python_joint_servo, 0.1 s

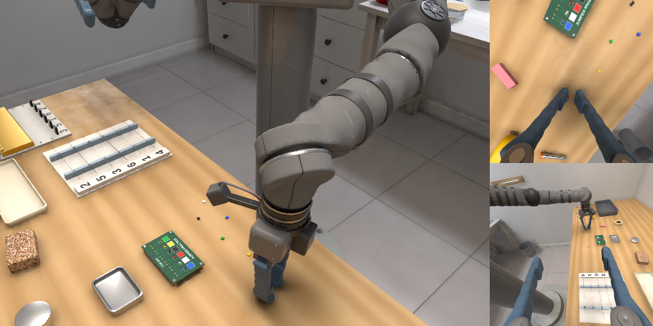R joints -18 39 50 143 -103 104 -62, 318 -277 298, 44 77 -45, 87 -50 -1, 124. L joints 69 7 -72 40 101 -99 134, 675 82 15, -3 -10 -99, -96 29 0, 14. Camera 1092 142 568, -78 -18 -61, -22 98 -1
right.servo_j([-0.318, 0.680, 0.867, 2.489, -1.793, 1.823, -1.090])
right.gripper.move(0.124)
left.servo_j([1.207, 0.115, -1.260, 0.697, 1.764, -1.720, 2.338])
left.gripper.move(0.014)

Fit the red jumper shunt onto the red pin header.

left.servo_j([1.207, 0.108, -1.259, 0.686, 1.767, -1.722, 2.334])
